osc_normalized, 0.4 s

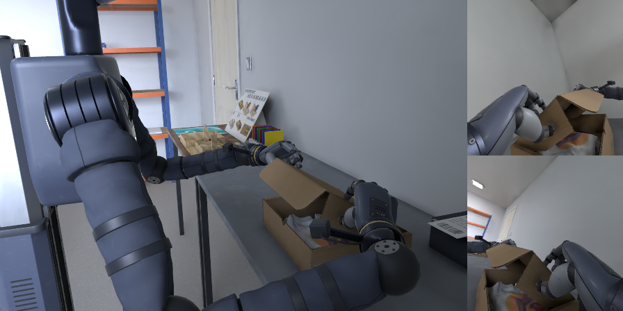R 516 -222 150, 14 87 -47, 48 35 80, 17, tips 15 24 124, 15 68 126, 6 43 72, -10 41 64, -21 39 58. L 517 34 150, 11 -88 -46, -48 36 -80, 17, tips 15 -24 124, 15 -70 126, 7 -43 72, -10 -41 64, -21 -40 58. Base. Camera 136 -804 433, 25 94 -25, 96 -27 -4

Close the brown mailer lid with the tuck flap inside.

[-0.022, 0.061, -0.005, 0.001, -0.008, 0.005, 0.68, 0.000, 0.000, 0.000, 0.000, 0.000, 0.000, 0.000, 0.000, 0.000, 0.000, 0.000, 0.000, 0.000, 0.000, 0.000, -0.021, 0.061, -0.009, 0.003, -0.007, 0.000, 0.66, 0.000, 0.000, 0.000, 0.000, 0.000, 0.000, 0.000, 0.000, 0.000, 0.000, 0.000, 0.000, 0.000, 0.000, 0.000, 0.000, 0.000, 0.000]
